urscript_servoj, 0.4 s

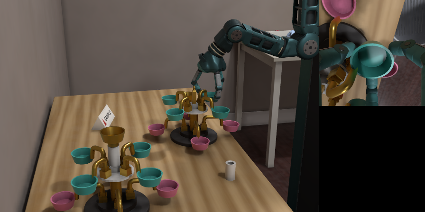R joints 19 -10 121 -14 -73 -159, 356 -124 128, 1 0 -100, -76 65 -1, 52, tips 0 -34 152, 31 18 152, -29 17 152. Torso joints 786. Base. Camera 1191 1026 598, -45 -83 -34, -88 48 -2
servoj([0.3371, -0.1693, 2.1047, -0.2480, -1.2737, -2.7721])
rq_move(165)
set_thumb([0.000, -0.034, 0.152])
set_index([0.031, 0.018, 0.152])
set_middle([-0.029, 0.017, 0.152])
set_torso([0.786])
set_base([0.000, 0.000, 0.0000])

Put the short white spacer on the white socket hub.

servoj([0.3362, -0.1674, 2.1111, -0.2484, -1.2822, -2.7736])
rq_move(132)
set_thumb([0.000, -0.044, 0.152])
set_index([0.037, 0.022, 0.152])
set_middle([-0.037, 0.022, 0.152])
set_base([0.000, 0.000, -0.0001])
